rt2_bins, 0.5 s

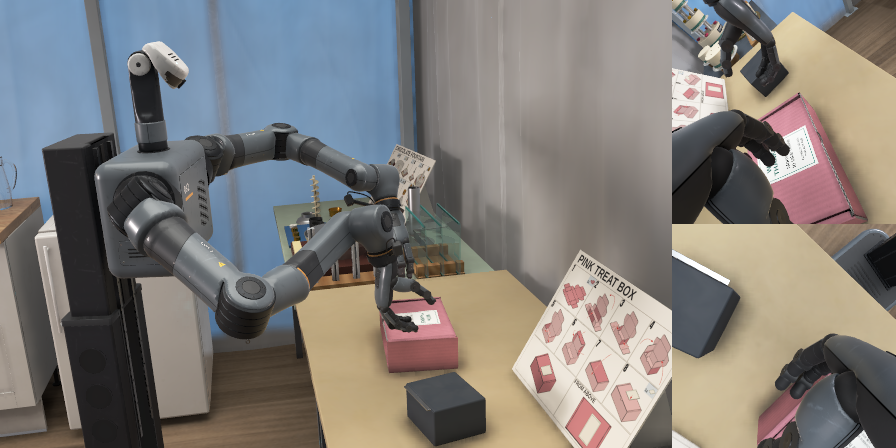R 602 -89 944, 77 18 -61, -60 -12 -79, 51, tips 17 13 124, 27 79 125, 6 82 125, -16 80 121. L 544 166 954, 1 12 -99, -26 96 11, 79, tips 16 1 124, 28 -94 125, 6 -95 125, -17 -94 121. Base. Camera 553 -1528 1562, -8 96 -28, 100 6 -6

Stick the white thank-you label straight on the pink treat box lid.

0 133 98 140 128 128 128 122 128 128 128 128 128 128 128 127 128 128 128 128 125 157 146 128 128 128 45 128 128 128 128 128 128 128 128 128 128 128 128 128 128 128
